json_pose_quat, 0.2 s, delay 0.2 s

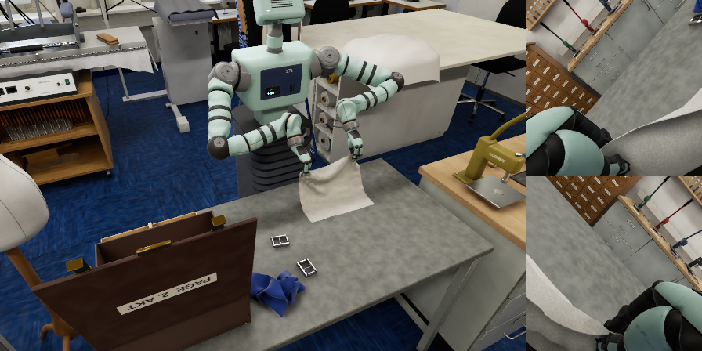R 398 -40 145, 9 -1 -100, 100 1 9, 0, tips 13 37 104, 18 42 105, 3 38 105. L 398 185 155, 10 0 -99, -99 0 -10, 0, tips 13 -41 103, 19 -44 106, 4 -33 101. Base. Camera 1308 -578 935, -74 30 -61, 38 92 -2
{"right": {"position": [0.398, -0.040, 0.145], "rotation": [0.035, 0.704, 0.708, 0.031], "gripper": 0.000, "thumb": [0.013, 0.037, 0.104], "index": [0.018, 0.042, 0.105], "middle": [0.003, 0.038, 0.105]}, "left": {"position": [0.398, 0.185, 0.155], "rotation": [0.036, -0.706, 0.706, -0.035], "gripper": 0.000, "thumb": [0.013, -0.041, 0.103], "index": [0.019, -0.044, 0.106], "middle": [0.004, -0.033, 0.101]}, "base": [0.000, 0.000, 0.000]}

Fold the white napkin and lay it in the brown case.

{"right": {"position": [0.391, -0.040, 0.140], "rotation": [0.034, 0.704, 0.708, 0.029], "thumb": [0.019, 0.073, 0.081], "index": [0.014, 0.015, 0.089], "middle": [0.005, 0.025, 0.097]}, "left": {"position": [0.391, 0.185, 0.150], "rotation": [0.034, -0.707, 0.706, -0.032], "thumb": [0.018, -0.074, 0.081], "index": [0.015, -0.015, 0.089], "middle": [0.005, -0.027, 0.097]}}
